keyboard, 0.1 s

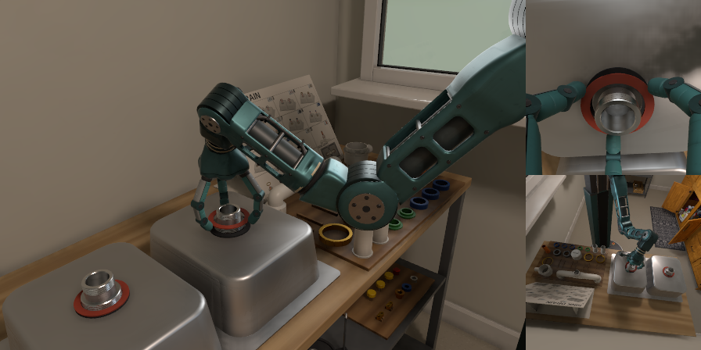R -85 411 699, 0 100 0, 22 0 -97, 76, tips 0 -42 153, 43 25 152, -41 24 153. Base. Camera 553, -2 43 90, 100 4 0

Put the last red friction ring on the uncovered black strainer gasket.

> f3 x15 thumb 0 -1 1 index 1 0 0 middle -2 0 1
